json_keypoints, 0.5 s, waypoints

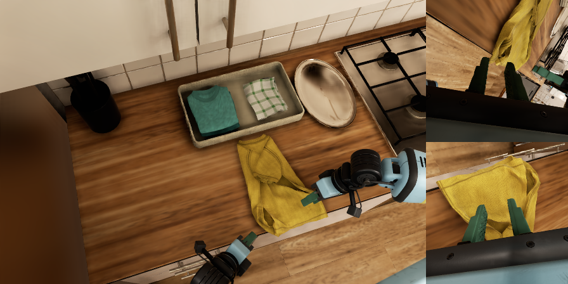R 540 -27 1002, -3 45 -89, -4 89 45, 33. L 488 180 980, 38 -66 -65, 33 -56 76, 26. Base. Camera 383 323 1944, 40 -13 -91, -29 -96 1
{"right": {"points": [543.1, -80.2, 1109.0, 541.0, -50.3, 989.7, 538.9, -2.7, 1013.6]}, "left": {"points": [442.2, 259.3, 1057.5, 495.4, 167.2, 997.5, 480.5, 192.7, 962.5]}, "base": [0.0, 0.0, 0.000]}

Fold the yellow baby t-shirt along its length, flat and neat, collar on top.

{"right": {"points": [515.4, 13.2, 1093.2, 516.3, 27.2, 970.7, 520.7, 80.0, 989.7]}, "left": {"points": [442.6, 259.4, 1057.7, 495.6, 167.3, 997.4, 480.7, 193.0, 962.5]}, "base": [0.1, 0.0, 0.000]}
